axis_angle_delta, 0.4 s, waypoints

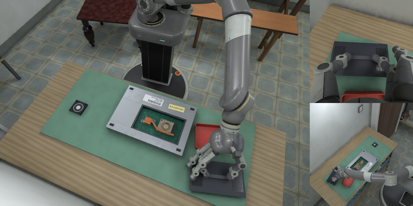R 730 459 61, 65 10 -76, 17 -99 1, 61, tips 0 -42 176, 30 96 176, 0 42 179, -30 104 172. Camera 932 271 793, -49 -14 -86, -29 96 1

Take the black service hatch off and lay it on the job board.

position: 0.1 0.0 -2.1; rotation: 0.52 -0.48 0.70 0.5; gripper: 4.7; thumb: 0.0 3.4 -1.1; index: 0.0 0.0 0.0; middle: 0.0 -5.4 -2.3; ring: 0.0 -0.3 0.2
